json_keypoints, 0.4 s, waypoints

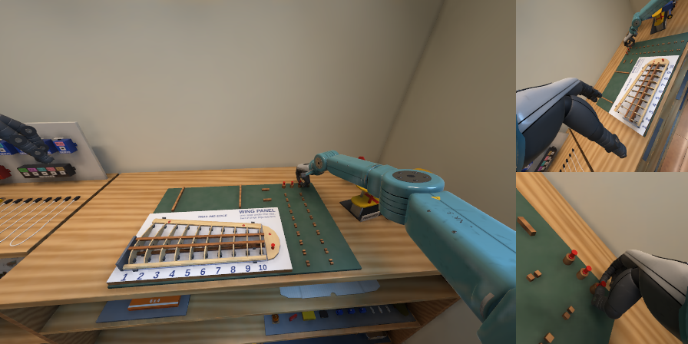R 731 -427 23, 11 -1 -99, 99 -8 11, 0, tips 18 35 106, 19 55 107, 6 44 67. L 478 257 368, 0 0 -100, -76 65 0, 96, tips 15 12 123, 21 -106 124, 4 -106 125. Base. Head -19 32. Camera 175 -29 490, 81 -27 -52, -32 -95 0
{"right": {"points": [718.0, -426.5, 142.6, 720.8, -426.4, 22.3, 740.6, -428.0, 24.4], "thumb": [17.7, 35.0, 105.9], "index": [18.8, 55.0, 107.4], "middle": [6.3, 43.5, 67.0]}, "left": {"points": [477.6, 256.7, 488.3, 433.3, 294.2, 368.3, 521.8, 219.2, 368.2], "thumb": [15.2, 12.0, 123.1], "index": [21.2, -105.7, 124.2], "middle": [4.1, -106.2, 125.3]}, "base": [0.0, 0.0, 0.000], "head": [-0.328, 0.551]}

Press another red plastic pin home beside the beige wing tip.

{"right": {"points": [717.2, -425.6, 162.1, 720.0, -425.5, 41.7, 739.8, -427.1, 43.8], "thumb": [18.1, 38.9, 104.4], "index": [19.1, 51.1, 105.3], "middle": [6.3, 44.0, 63.8]}, "left": {"points": [477.7, 256.7, 488.1, 433.4, 294.3, 368.1, 521.9, 219.3, 368.0]}, "base": [0.1, 0.2, 0.000], "head": [-0.326, 0.551]}
